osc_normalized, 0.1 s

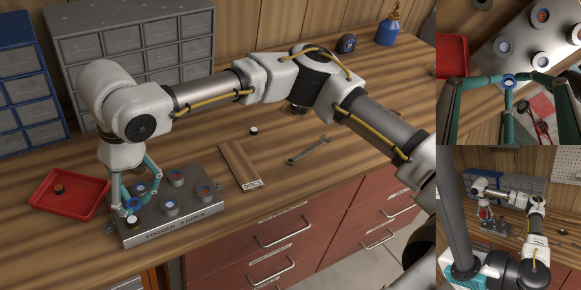R 517 186 86, 0 0 -100, -97 -25 0, 25, tips 0 -18 199, 17 10 199, -16 10 199. Camera 64 313 725, 56 -42 -72, -57 -82 4

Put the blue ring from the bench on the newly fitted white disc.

[-0.008, 0.006, -0.034, 0.000, 0.000, 0.000, 0.89, 0.000, 0.000, 0.000, 0.000, 0.000, 0.000, 0.000, 0.000, 0.000]
